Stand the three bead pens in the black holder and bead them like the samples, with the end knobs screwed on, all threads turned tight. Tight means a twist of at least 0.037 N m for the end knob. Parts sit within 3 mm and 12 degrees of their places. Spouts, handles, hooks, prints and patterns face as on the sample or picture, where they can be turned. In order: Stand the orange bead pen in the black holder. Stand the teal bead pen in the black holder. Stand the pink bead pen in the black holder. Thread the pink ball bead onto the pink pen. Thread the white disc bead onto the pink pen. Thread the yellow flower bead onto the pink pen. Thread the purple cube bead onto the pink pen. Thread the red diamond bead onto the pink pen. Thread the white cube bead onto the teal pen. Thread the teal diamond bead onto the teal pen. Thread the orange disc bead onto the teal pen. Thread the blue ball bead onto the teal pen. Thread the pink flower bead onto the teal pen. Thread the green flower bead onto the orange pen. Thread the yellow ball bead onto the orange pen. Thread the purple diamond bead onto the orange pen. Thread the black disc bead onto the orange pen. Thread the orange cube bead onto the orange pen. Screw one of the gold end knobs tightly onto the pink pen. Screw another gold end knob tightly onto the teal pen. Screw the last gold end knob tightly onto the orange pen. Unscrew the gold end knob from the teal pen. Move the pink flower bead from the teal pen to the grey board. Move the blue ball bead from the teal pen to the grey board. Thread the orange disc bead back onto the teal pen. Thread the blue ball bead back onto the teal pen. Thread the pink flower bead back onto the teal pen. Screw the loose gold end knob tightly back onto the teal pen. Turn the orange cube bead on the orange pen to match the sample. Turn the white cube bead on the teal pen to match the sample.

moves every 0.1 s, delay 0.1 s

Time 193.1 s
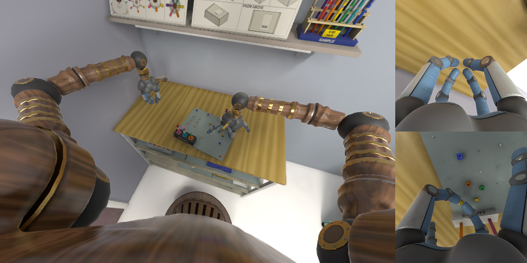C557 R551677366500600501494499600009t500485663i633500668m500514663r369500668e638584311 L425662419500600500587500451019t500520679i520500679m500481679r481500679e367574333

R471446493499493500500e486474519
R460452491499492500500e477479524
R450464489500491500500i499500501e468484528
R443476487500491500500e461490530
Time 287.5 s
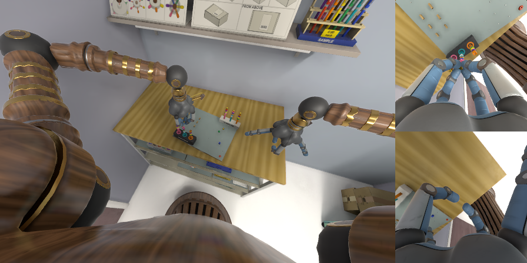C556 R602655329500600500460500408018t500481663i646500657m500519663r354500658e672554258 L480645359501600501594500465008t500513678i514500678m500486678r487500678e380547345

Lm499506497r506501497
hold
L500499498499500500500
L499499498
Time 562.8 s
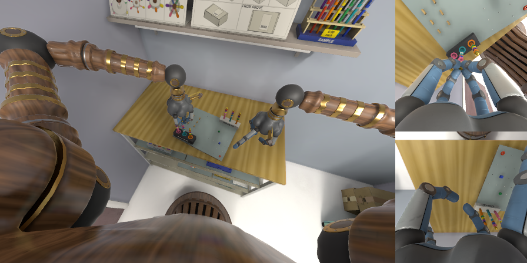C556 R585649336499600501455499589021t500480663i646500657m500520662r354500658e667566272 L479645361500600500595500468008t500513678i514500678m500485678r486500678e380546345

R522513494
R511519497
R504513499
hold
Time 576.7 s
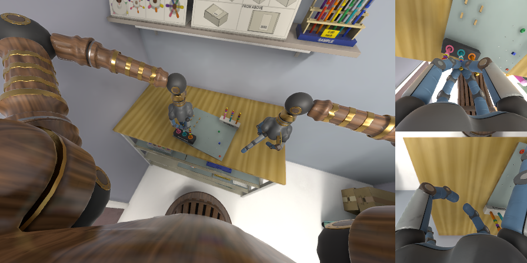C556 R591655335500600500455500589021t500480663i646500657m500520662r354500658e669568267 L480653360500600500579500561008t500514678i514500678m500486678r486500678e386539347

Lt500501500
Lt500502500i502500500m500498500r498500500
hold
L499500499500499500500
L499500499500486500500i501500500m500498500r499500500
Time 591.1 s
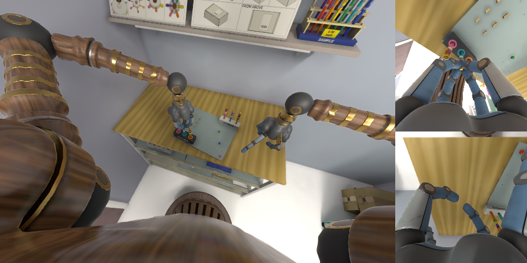C556 R591655335500600500455500589021t500480663i646500657m500520662r354500658e669568267 L480653360500600499558501581007t500513678i513500679m500486678r486500678e386539347

L499499499501522500500
hold
L499499499500501500500
hold
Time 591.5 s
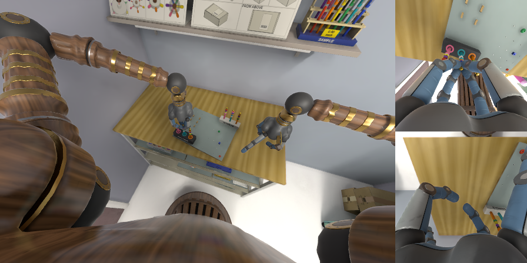C556 R591655335500600500455500589021t500480663i646500657m500520662r354500658e669568267 L479653360500600500579500561007t500513678i513500679m500486678r486500678e386539347

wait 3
L499499499
hold
hold
L499499499t500497498i495501497m500505497r505499497
Lt500499499i499500499m500501499r501500499
Lt500501500i501500500m500499500r499500500
Lt500501500i501500500m500498500r499500500
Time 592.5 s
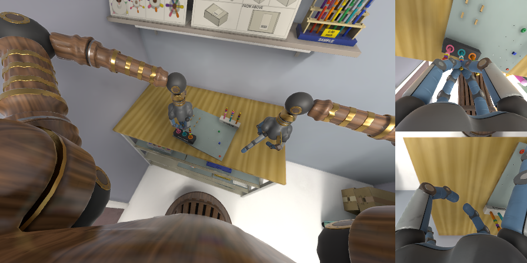C556 R591655335500600500455500589021t500480663i646500657m500520662r354500658e669568267 L479653360500600500579500561009t500514678i514500679m500486679r485500679e386538347

Lt500502500i502500500m500498500r498500500
Lt500502500i502500500m500498500r498500500
Lt500502500i502500500m500498500r498500500
Li503500500m500498500
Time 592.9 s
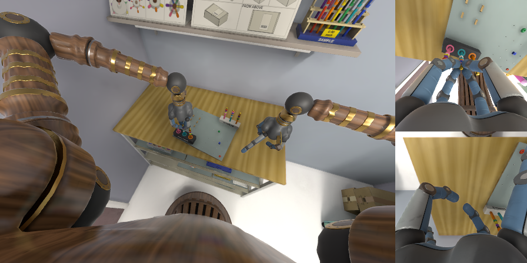C556 R591655335500600500455500589021t500480663i646500657m500520662r354500658e669568267 L479653360500600500579500561013t500516678i516500679m500484679r483500679e386538347

L499499499500494500500t500501500
L499499499500476500500t500501500e501502501
L500500499500460500500
L500500499500455500500e499503501
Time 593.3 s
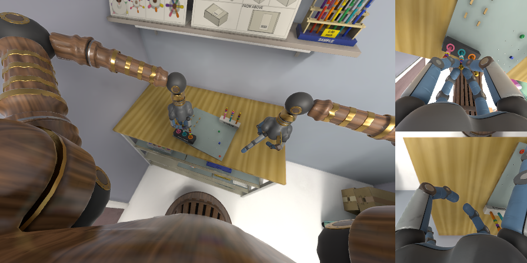C556 R591655335500600500455500589021t500480663i646500657m500520662r354500658e669568267 L479653360499600500561501579016t500518678i518500679m500482679r482500679e386539347

L499500499500454500500
L499499499500454500500e501504501
L500499499500454500500
L500500499501454500500e500503501
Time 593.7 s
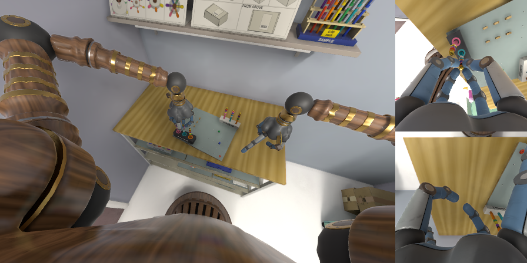C556 R591655335500600500455500589021t500480663i646500657m500520662r354500658e669568267 L479653360500600499494501600016t500518678i518500679m500482679r482500679e385540347

L499500499500454500500
L499499499500454500500e501504501
L499500499500454500500
L500500499500454500500e500503501
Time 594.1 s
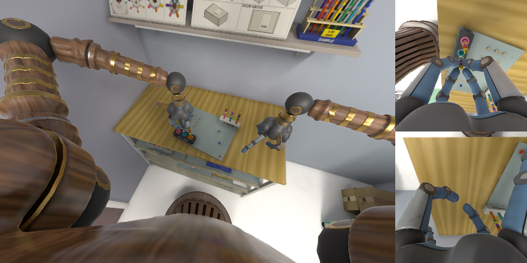C556 R591655335500600500455500589021t500480663i646500657m500520662r354500658e669568267 L479653360500600499430500571016t500518678i518500679m500482679r482500679e384542346

L499499499500454500500
L499499499500454500500e499502500
L500500499500454500500
L500499499500454500500e500504501
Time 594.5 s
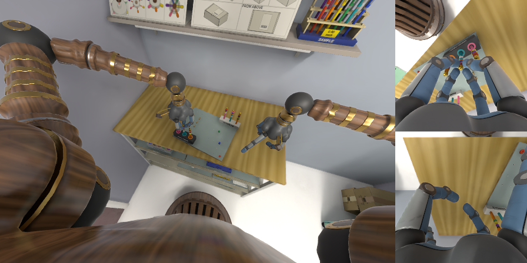C556 R591654335500600500455500589021t500480663i646500657m500520662r354500658e669568267 L479653360500600499400500508016t500518678i518500679m500482679r482500679e384542346

L499499499500454500500
L499499499500454500500e501504501
L500500499500454500500
L500500499500454500500e500504501
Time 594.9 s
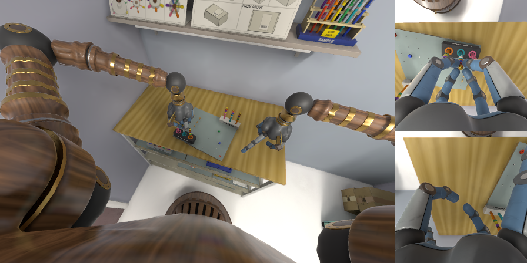C556 R591655335500600500455500589021t500480663i646500657m500520662r354500658e669568267 L479653360500600500420500440016t500518678i518500679m500482679r482500679e383544346

L499500498500454500500
L499499499500454500500e498504500
L499499499500454500500
L499499499500454500500e498505500
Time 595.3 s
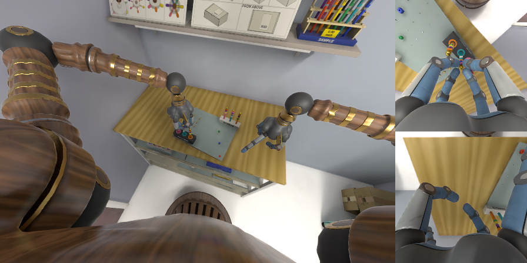C556 R591655335500600500455500589021t500480663i646500657m500520662r354500658e669568267 L479653360500600500479500402016t500518678i518500679m500482679r482500679e382546346

L499500499501454500500
L500500499501454500500e500505501
L500499499500454500500
L499499499500454500500e500505501
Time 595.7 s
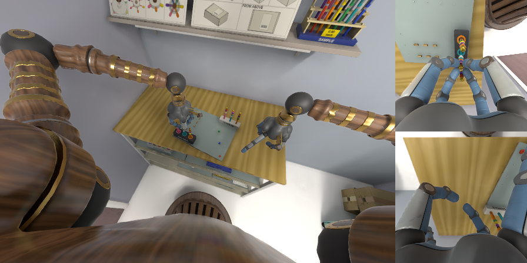C556 R591654335500600500455500589021t500480663i646500657m500520662r354500658e669568267 L479653360500600500548500412016t500518678i518500679m500482679r482500679e382548346

L499500499500454500500
L500500499501459500500e499505501
L500499499501469499500
L499499499500480500500t500496500i495500500m500504500r505500500
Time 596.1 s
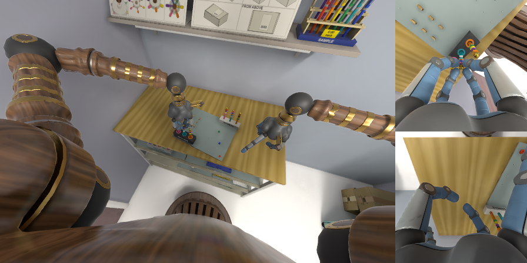C556 R591655335500600500455500589021t500480663i646500657m500520662r354500658e669568267 L479653360500600501592500460016t500518678i518500679m500482679r482500679e381550346

L499500499500488500500
L500500499500503500500t500496500i495500500m500505500r505500500e501499501
L499499498500526500500t500500499i498500499m500501499r502500499e503495501
L499499498500542500500t500497498i495500496m500505497r506500496
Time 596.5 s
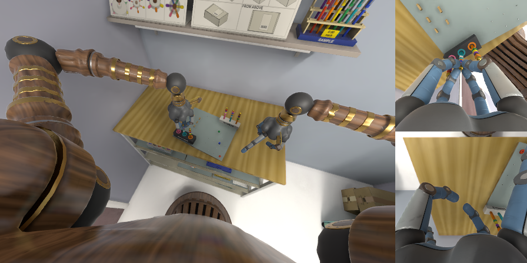C556 R591654335500600500455500589021t500480663i646500657m500520662r354500658e669568267 L479653360500600500593500464010t500515679i515500679m500485679r485500679e381549346

L500500499500546500500t500495497i491500494m500508495r509499494e501496501
L500500500500546500500i492501495r508499495
L499499500500546500500e502495501
L499499499500546500500
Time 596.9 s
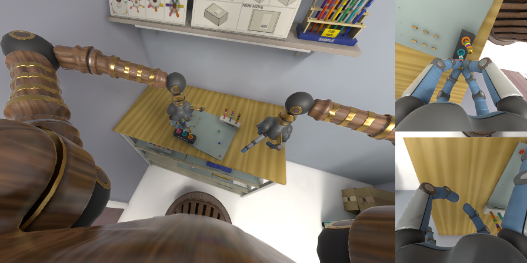C556 R591654335500600500455500589021t500480663i646500657m500520662r354500658e669568267 L479653360500600500548500412008t500514678i514500678m500486678r487500678e382547346

L499499499500546500500m500506497e502496501
L500500499500546500500
L500500499500546500500e504497502
L499500499500546500500
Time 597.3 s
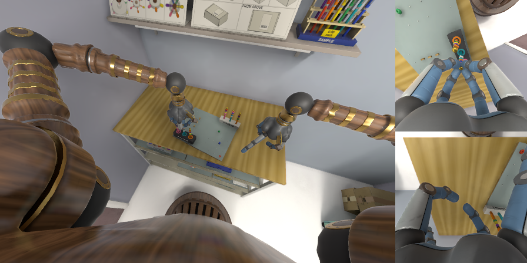C556 R591655335500600500455500589021t500480663i646500657m500520662r354500658e669568267 L480653360501600500478500402008t500514678i514500678m500486678r487500678e383545346

L499499499500546500500e503496501
L499499499500546500500
L499499499500546500500e502497501
L500499499500546500500
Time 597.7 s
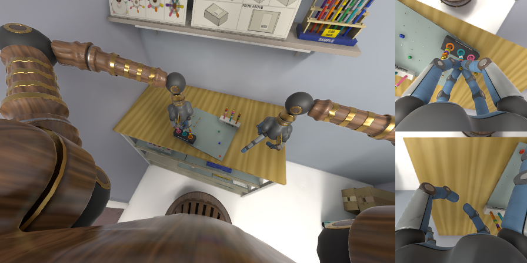C556 R591654335500600500455500589021t500480663i646500657m500520662r354500658e669568267 L479653360501600500420500441008t500514678i514500678m500486678r487500678e383543346

L500499499500546500500e504498502
L500500499500546500500
L499500499500546500500e504498502
L499499499500546500500
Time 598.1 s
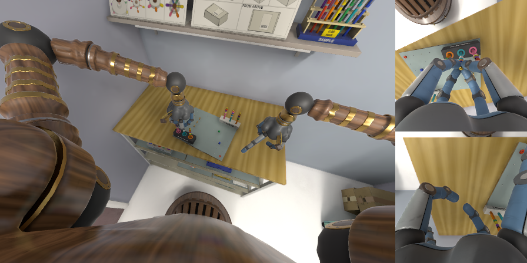C556 R591654335500600500455500589021t500480663i646500657m500520662r354500658e669568267 L479653360500600499400501508008t500514678i514500678m500486678r487500678e384542346

L499499499500546500500e504498502
L499499499500546500500
L500499499501546500500e502497501
L500500499501546500500
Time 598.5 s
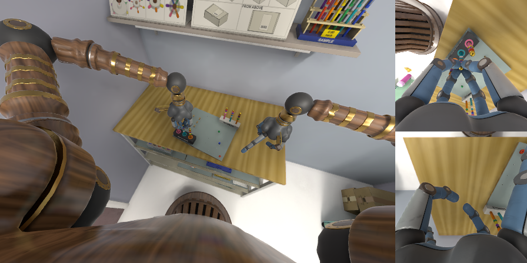C556 R591655335500600500455500589021t500480663i646500657m500520662r354500658e669568267 L479653360500600499430501572008t500514678i514500678m500486678r487500678e385541347

L499500499500546500500e502497501
L499499499500546500500
L499499499500546500500e501499501
L499500499500546500500i493501497m501506497r507500497
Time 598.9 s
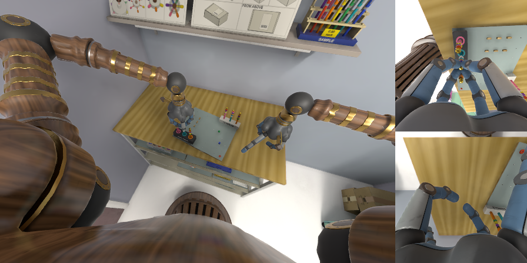C556 R591654335500600500455500589021t500480663i646500657m500520662r354500658e669568267 L479653360500600500494500600008t500514678i514500678m500486678r487500678e385540347

L499500499500546500500e502497501
L500499499500546500500
L500499499500546500500e501498501
L499500499500537500500
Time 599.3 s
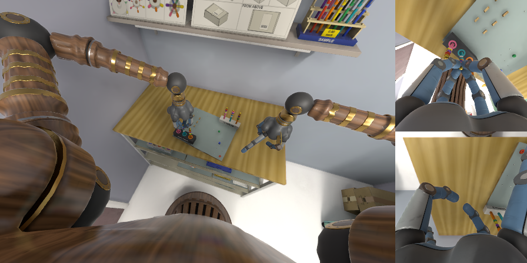C556 R591654335500600500455500589021t500480663i646500657m500520662r354500658e669568267 L480653360499600500561500579008t500514678i514500678m500486678r487500678e386538347

L499499499500518500500
hold
hold
Li494501497m500505497r505500497
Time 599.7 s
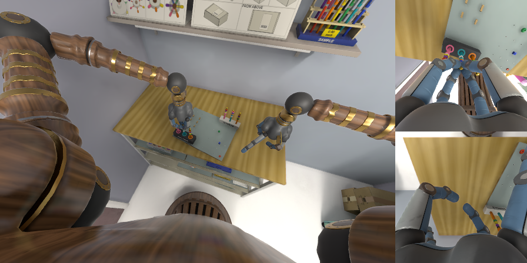C556 R591655335500600500455500589021t500480663i646500657m500520662r354500658e669568267 L479653360499600500579501561008t500514678i514500678m500486678r487500678e386538347

Lt500499499i498500499m500502499r502500499
L499500499t500501500i501500500m500499500r499500500
Lm500499500r499500500
Lt500502500i502500500m500498500r498500500
Li502500500m500498500
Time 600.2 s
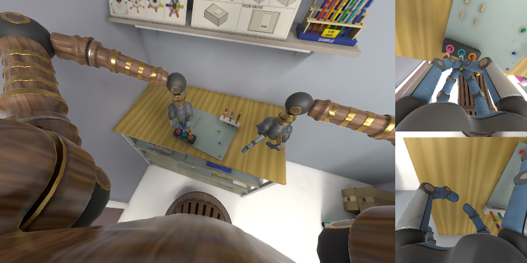C556 R591655335500600500455500589021t500480663i646500657m500520662r354500658e669568267 L479653360499600500579500561010t500515678i515500679m500485678r485500679e386538347

hold
Li502500500r498500500
L500499499500498500500t500501500m500499500r498500500
L499499499500482500500m500498500r498500500
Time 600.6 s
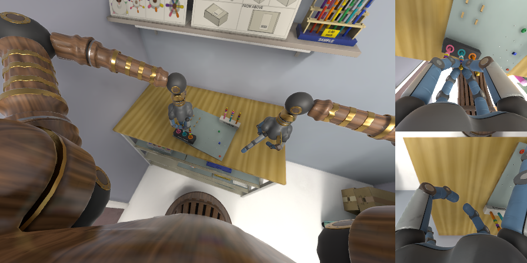C556 R591655335500600500455500589021t500480663i646500657m500520662r354500658e669568267 L479653360499600500579501562013t500516678i517500679m500483678r484500678e386538347

L499499499500464500500t500502501m500498501e501502501
L499500499500456500500r499500500
L500500499501454500500e500503501
L500499499501454500500
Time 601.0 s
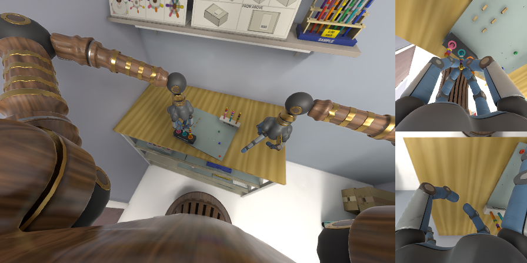C556 R591655335500600500455500589021t500480663i646500657m500520662r354500658e669568267 L479653360499600499535501594017t500518679i518500679m500481679r482500678e386539347

L499499499500454500500e501503501
L499500499500454500500
L499500499500454500500e500504501
L500500499500454499500
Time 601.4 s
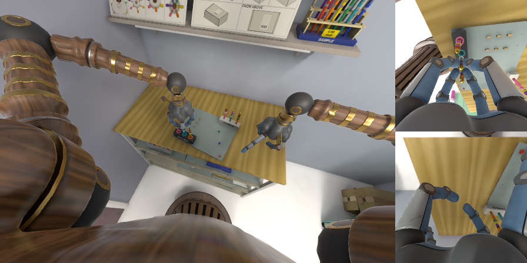C556 R591655335500600500455500589021t500480663i646500657m500520662r354500658e669568267 L479653360500600500465500594017t500518679i518500679m500481679r482500678e385541347

L500499499500454500500e500504501
L499499499500454500500
L499499499500454500500e499502500
L499500499500454500500
